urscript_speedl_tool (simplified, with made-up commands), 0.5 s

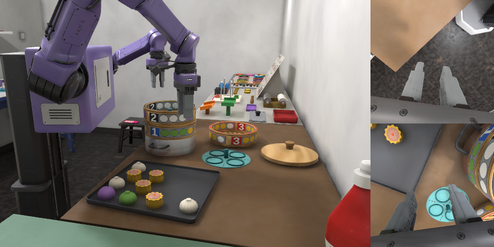R 0 223 943, 1 100 1, -29 -1 96, 54. L -129 212 1442, 0 100 0, -92 0 -40, 29. Base. Camera 1303, 0 27 96, 100 0 0

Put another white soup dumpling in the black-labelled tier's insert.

right: speedl(in_tool([0.048, -0.214, 0.086, 0.00, 0.00, 0.29]), a=5)
right: rq_move(109)
left: speedl(in_tool([0.000, 0.000, 0.000, 0.00, 0.00, 0.00]), a=5)
left: rq_move(177)
set_base([0.000, 0.000, 0.000])
